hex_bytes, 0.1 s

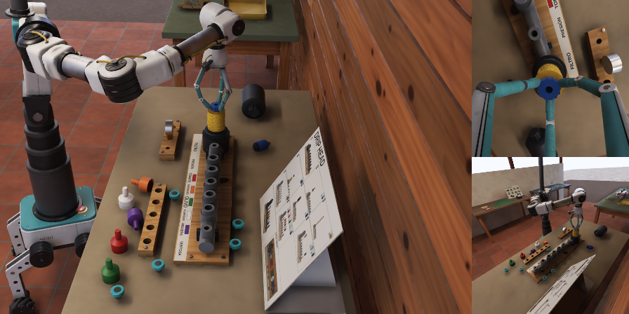R -47 844 1530, 0 100 0, -64 0 77, 31, tips 0 -24 199, 19 10 198, -18 10 198. Base. Camera 1024, 1 56 83, 100 -2 0

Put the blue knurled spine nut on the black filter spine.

7FA8038067FF7FCAA9E87800800800800800800800800800800800800
